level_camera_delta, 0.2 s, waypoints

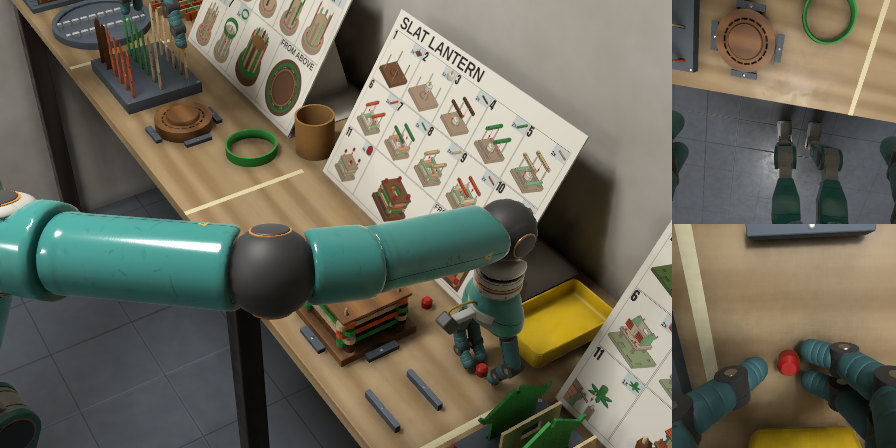R 194 932 830, 0 100 1, -54 -1 84, 22, tips 0 -20 145, 12 19 147, -12 19 147. L -284 690 1327, 0 100 0, 63 0 -77, 126, tips 0 75 145, 12 -74 147, -12 -74 147. Base. Camera 953, 0 64 77, 100 0 0

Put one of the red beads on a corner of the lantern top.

R500504500500500500501t500499500i500500500m500500500 L500500500
